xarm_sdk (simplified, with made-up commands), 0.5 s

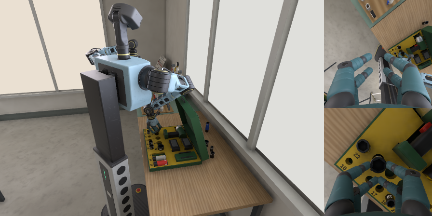R 282 42 65, 23 4 -97, 19 -98 1, 28, tips 19 -21 130, 19 23 131, -19 5 126, -19 -5 126. L 331 302 437, 0 0 -100, 34 -94 0, 24, tips 19 20 131, 19 -20 131, -19 -20 131, -19 20 131. Base. Camera -451 -783 812, 63 64 -45, 71 -70 -1
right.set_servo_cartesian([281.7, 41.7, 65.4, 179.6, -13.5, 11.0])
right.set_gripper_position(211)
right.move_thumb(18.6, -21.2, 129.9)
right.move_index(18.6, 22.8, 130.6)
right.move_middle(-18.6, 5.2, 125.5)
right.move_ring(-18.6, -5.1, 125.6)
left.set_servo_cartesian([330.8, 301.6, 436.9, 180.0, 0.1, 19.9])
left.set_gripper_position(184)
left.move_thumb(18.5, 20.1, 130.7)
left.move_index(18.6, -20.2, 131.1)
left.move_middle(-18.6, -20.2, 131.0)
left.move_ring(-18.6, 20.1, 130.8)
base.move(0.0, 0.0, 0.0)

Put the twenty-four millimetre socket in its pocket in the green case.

right.set_servo_cartesian([284.6, 41.5, 64.6, 179.3, -13.1, 11.1])
right.set_gripper_position(98)
right.move_thumb(18.6, 2.8, 119.9)
right.move_index(18.6, -15.1, 110.6)
right.move_middle(-18.6, -13.6, 113.6)
right.move_ring(-18.6, 13.8, 113.6)
left.set_servo_cartesian([330.8, 301.5, 436.9, 180.0, 0.0, 19.9])
left.set_gripper_position(183)
left.move_index(18.6, -20.7, 130.8)
left.move_middle(-18.6, -20.6, 130.8)
left.move_ring(-18.6, 20.9, 130.3)
